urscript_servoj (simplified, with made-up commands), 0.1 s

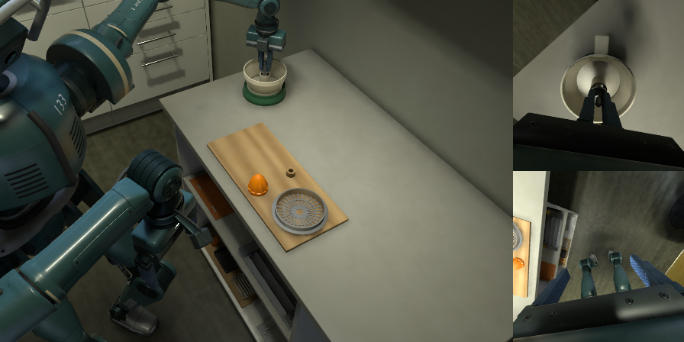R joints 102 22 -84 100 -78 98 -101, 414 -42 243, 0 0 -100, 0 -100 0, 110. L joints 35 107 -64 69 114 -70 61, 229 725 106, 1 1 -100, 99 16 1, 14. Torso joints 368. Base. Camera 722 -364 933, -29 61 -74, 89 45 2
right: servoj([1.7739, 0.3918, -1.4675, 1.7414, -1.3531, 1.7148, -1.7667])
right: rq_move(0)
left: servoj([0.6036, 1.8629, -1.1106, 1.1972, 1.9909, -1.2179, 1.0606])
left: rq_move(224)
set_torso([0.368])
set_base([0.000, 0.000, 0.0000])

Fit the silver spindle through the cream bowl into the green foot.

right: servoj([1.7743, 0.3898, -1.4676, 1.7395, -1.3529, 1.7154, -1.7665])
left: servoj([0.5651, 1.8618, -1.0954, 1.1944, 2.0055, -1.2037, 1.4501])
left: rq_move(235)
set_base([0.000, 0.000, 0.0001])
